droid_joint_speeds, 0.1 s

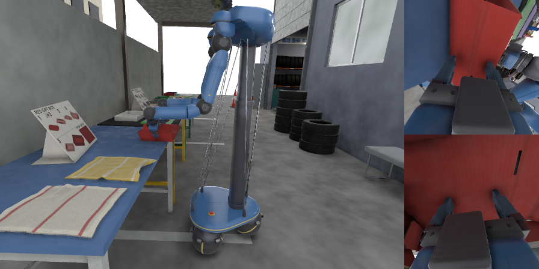R joints -20 8 84 0 -92 19, 461 -75 815, 1 0 -100, 2 -100 0, 94. L joints 7 8 81 48 -97 -7, 470 101 872, -3 -75 -66, -2 -66 75, 71. Torso joints 751. Base. Camera 196 1505 1232, -2 -97 -26, -100 1 3

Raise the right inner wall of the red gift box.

[0.00, 0.00, -0.01, 0.00, 0.00, 0.00, 0.00, 0.28, 0.09, -0.28, 0.50, -0.20, -0.23, 0.24, 0.001, 0.000, 0.000, 0.00]
